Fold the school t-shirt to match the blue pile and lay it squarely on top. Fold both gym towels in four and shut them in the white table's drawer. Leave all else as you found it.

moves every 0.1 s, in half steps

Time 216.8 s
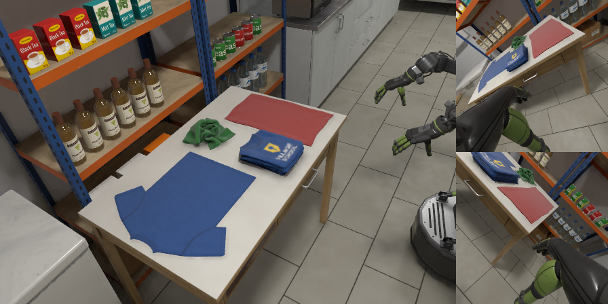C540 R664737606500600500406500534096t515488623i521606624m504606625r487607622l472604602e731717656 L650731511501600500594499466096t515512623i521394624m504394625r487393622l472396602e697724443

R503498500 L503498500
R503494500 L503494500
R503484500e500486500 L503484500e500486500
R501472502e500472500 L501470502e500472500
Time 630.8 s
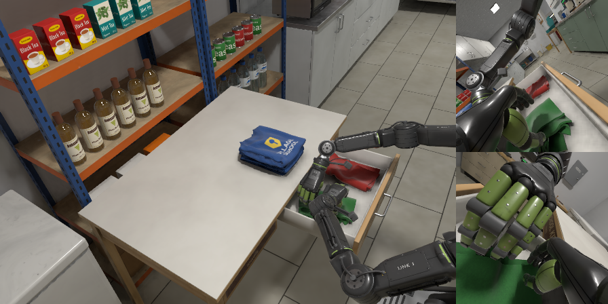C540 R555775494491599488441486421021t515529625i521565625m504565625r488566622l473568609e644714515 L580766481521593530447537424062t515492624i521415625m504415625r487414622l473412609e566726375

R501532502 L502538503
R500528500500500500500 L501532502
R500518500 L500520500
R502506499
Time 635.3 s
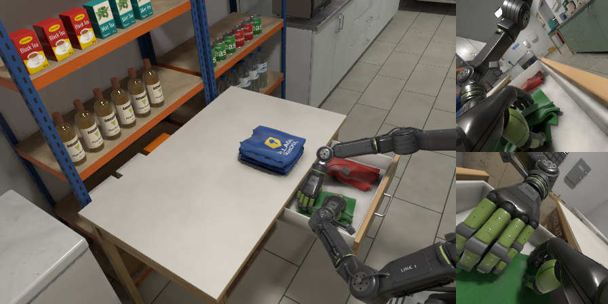C540 R554782494492599489441486421022t515528624i522565625m504565625r488566622l473568609e641717510 L581781482524591535449542425062t515492624i521415625m504415625r487414622l473412609e572734378

L502504499
Ri499500500 L502504499
hold
L503504500
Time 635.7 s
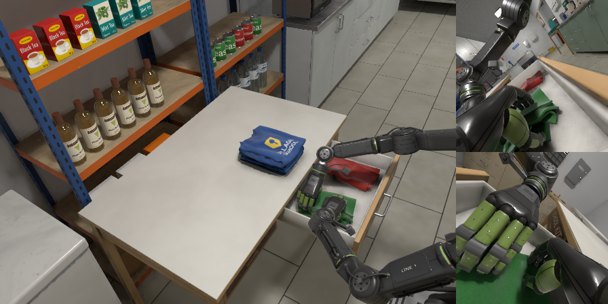C540 R554782494492599489441486421022t515528624i521565625m504565625r488566622l473568609e641717510 L581782482524591535449542425062t515491624i521415625m504415625r487414622l473412609e573734378

hold
L502504499
L502504499502500499500
hold
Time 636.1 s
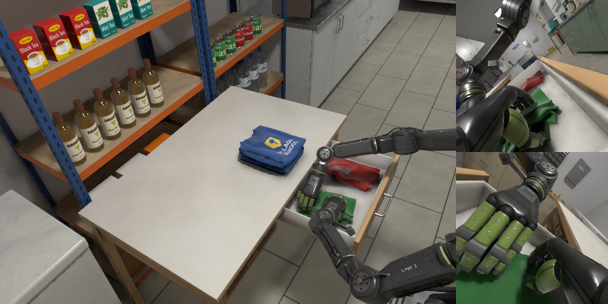C540 R555782494492599489441486421022t515529624i521565625m504565625r488566622l473568609e641717510 L581782482524590535449543425061t515491624i521415625m504415625r487414622l473412609e573734378

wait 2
L504504499
Rt500497500i501500500 L509502498t500502500
L512504496t500502501
Rm499501500 L514504495t500503501
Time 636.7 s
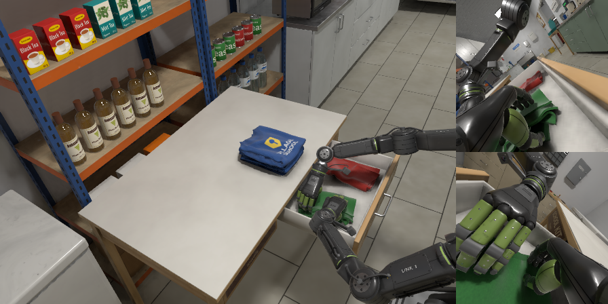C540 R554783494492599489441486421022t515529624i521565625m504565625r488566622l473568609e641717510 L582782482524590535449543425061t514491624i521415625m504415625r487414622l473412609e573735378

L515504494t501503501
L518504494
Rt499497501 L520504493t503503500
Rm500500501 L520504493t504503500
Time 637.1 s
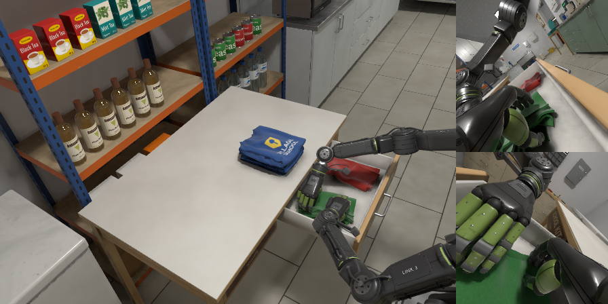C540 R554783494492599489441486421022t515528624i521565625m503566625r488566622l473568609e641717510 L585782481524590535449543426061t513491625i521415625m504415625r487414622l473412609e573735376

L518504491t504503500
Ri499501500 L520504493t504504500
Ri499501501m501501501 L518504494
L518504494t504504499
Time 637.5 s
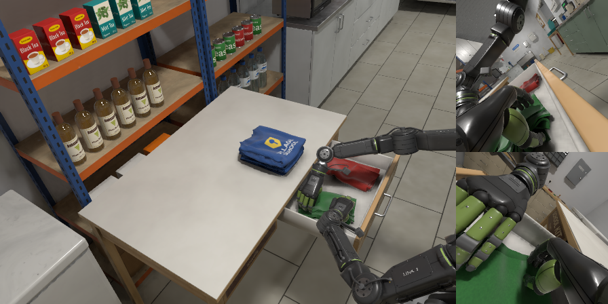C540 R554783494492599489441486421022t515528624i521566625m504565626r488566622l473568609e641717510 L588782480524590535449543426062t514492625i521415625m504415625r487414622l473412609e574736374

Rt500497501 L517504492
Rm500501500 L515504494
L511504494
L509504496
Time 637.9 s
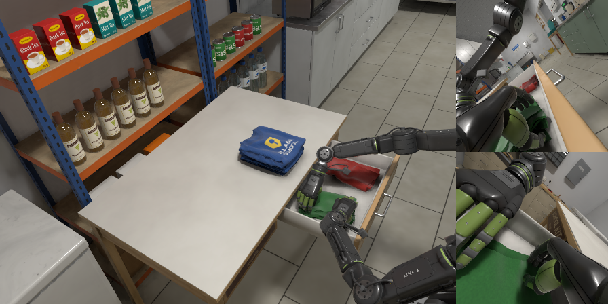C540 R554782494492599489441486421022t515528624i521566626m504565626r488566622l473568609e641717510 L591782479524590535449543426063t516492624i521415625m504415625r487414622l473412609e574736373

Rt500497501i500500499 L508504497
Lt502502501
hold
Rt500497501
Ri501499500m500501500 Lt501502500
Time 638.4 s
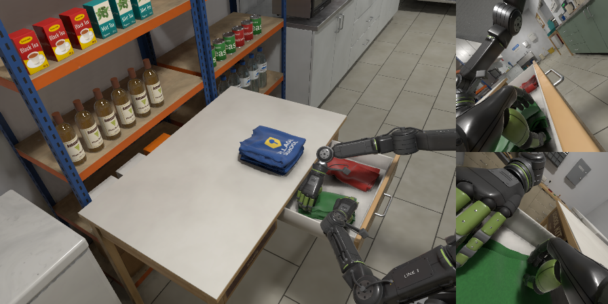C540 R554782494492599489441486421022t515528625i521566625m504565625r488566622l473568609e641717510 L591782479524590535449543426062t516492625i521415625m504415625r487414622l473412609e574736373

L506504498
L509504496
R504506499 L511504494
L512504493500500500500
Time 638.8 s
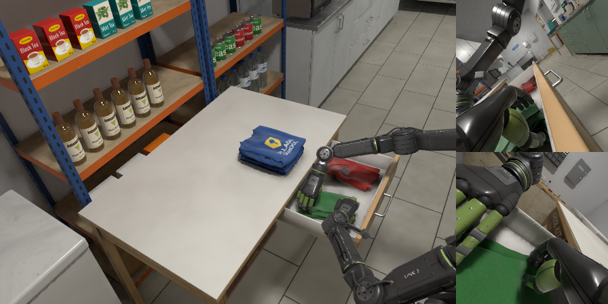C540 R554782494492599489441486421022t515529625i522565625m504565625r488566622l473568609e641717510 L592782478524590535449543426062t515492624i521415625m504415625r487414622l473412609e574736372

L514504495
L515504494
Ri499499500 L515504494
L514504495
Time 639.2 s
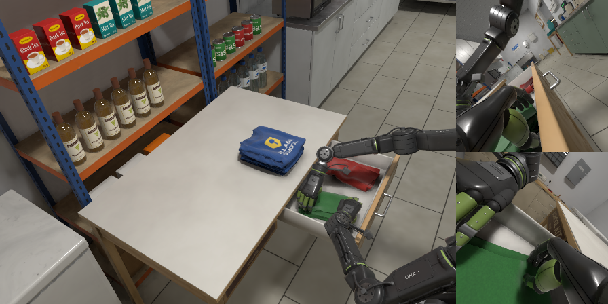C540 R554782494491599489441486421022t515529625i521565625m504565625r488566622l473568609e641717510 L595782478524590535449543426062t515492624i521415625m504415625r487414622l473412609e574737371

L512504496
L509504496
Rm500501501 L508504497
Rt499496500
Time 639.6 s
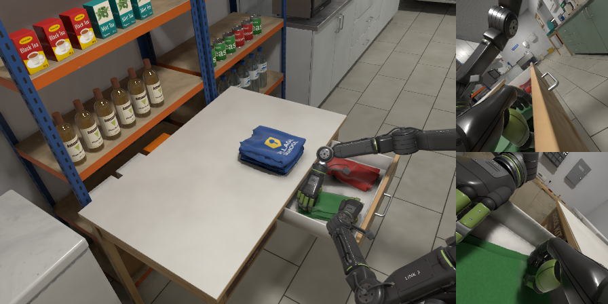C540 R554782494491599489441486421022t515529625i521565625m504565625r488566622l473568609e641717510 L596782477524591535449543426062t515491624i521415625m504415625r487414622l473412609e575737371

Lt502503501
L503504498
L502496499500500500500
L502490499
L503480498
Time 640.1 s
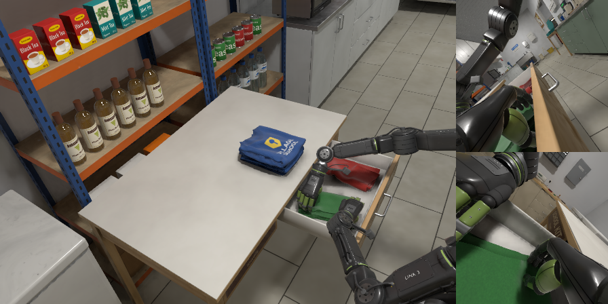C540 R554783494492599489441486421022t515528624i521565625m504565625r488566622l473568609e641717510 L596781477524591535448542425063t516493625i521415625m504415625r487414622l473412609e574736370

Ri501500500 L503464498499500498500
L500452497496498501500t499499499
L498446497494496505500t499498499
L492442493492494506500
